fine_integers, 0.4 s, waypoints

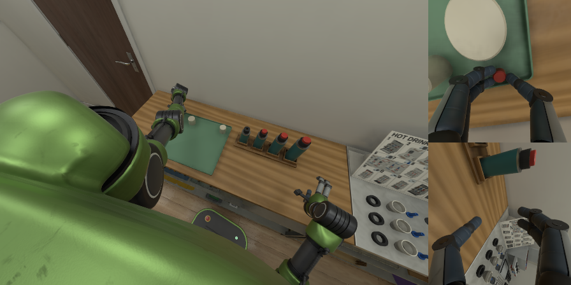R 462 -256 192, 89 -8 -46, 46 -4 89, 62, tips 0 -40 146, 12 39 147, -12 39 147. L 627 642 31, 0 -3 -100, 22 98 -3, 18, tips 0 20 146, 12 -15 147, -12 -15 147. Base. Head 31 58. Camera 93 37 820, 46 27 -85, 51 -86 0
46168,-25628,19220,16095,14627,8943,6202,0,-4034,14554,1151,3894,14675,-1152,3863,14661,62693,64244,3075,-3428,-31217,457,1777,0,1954,14626,1151,-1518,14718,-1152,-1548,14692,0,0,0,5329,10049

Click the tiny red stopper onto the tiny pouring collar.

46177,-25690,19198,16095,14627,8945,6251,0,-3993,14600,1152,3985,14674,-1152,3896,14664,62721,62347,7173,-3429,-31217,456,67,0,1054,14326,1152,-1018,14518,-1152,-1173,14458,-3,-4,-6,5312,10050
